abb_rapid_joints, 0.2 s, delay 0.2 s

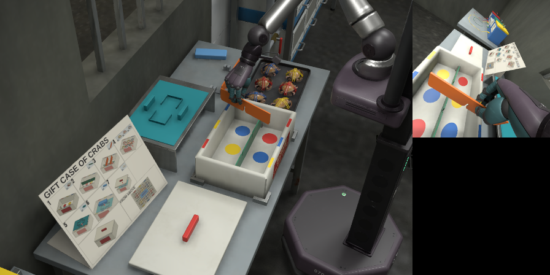R joints 15 53 58 108 -33 20 -32, 427 307 219, 0 -1 -100, 13 99 -1, 0, tips 15 39 124, 24 53 126, 6 53 125, -10 42 56, -22 42 51. Torso joints 825. Base. Camera -289 1613 1429, 40 -61 -69, -83 -55 0
MoveAbsJ [15.3,52.7,58.0,107.6,-33.4,19.7,-32.1], vmax, fine, tool0;
g_MoveTo 0.0;
Set_thumb [14.7,38.7,123.8];
Set_index [23.7,52.6,125.5];
Set_middle [6.0,53.2,124.9];
Set_ring [-10.4,42.2,56.1];
Set_little [-22.0,42.2,50.9];
Set_torso [825.1];
Set_base [0.0,0.0,0.0];

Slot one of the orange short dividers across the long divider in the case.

MoveAbsJ [0.9,59.8,58.2,99.8,-35.9,24.0,-36.3], vmax, fine, tool0;
Set_thumb [16.1,51.7,118.9];
Set_index [21.8,45.0,122.6];
Set_middle [5.6,47.6,122.2];
Set_ring [-10.6,42.4,55.9];
Set_little [-21.3,41.4,51.5];
